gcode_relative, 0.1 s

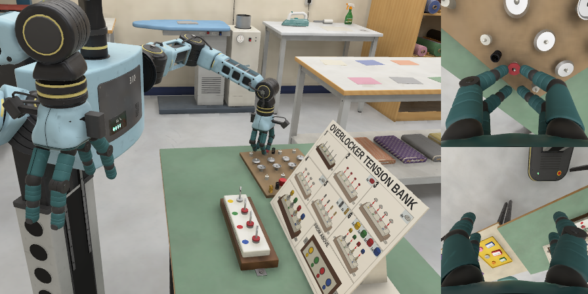R 260 -396 348, 0 0 -100, 0 100 0, 112, tips 19 -66 131, 19 66 131, -19 66 131, -19 -66 131. L 384 488 34, 0 0 -100, -24 -97 0, 15, tips 19 15 131, 19 -16 131, -19 -11 130, -19 12 130. Base. Camera 578 -807 660, -23 87 -44, 96 28 5

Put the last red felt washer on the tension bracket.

T2 G91 G1 X-0.2 Y-1.9 Z5.3 A0.0 B0.0 C-0.5 S0.4
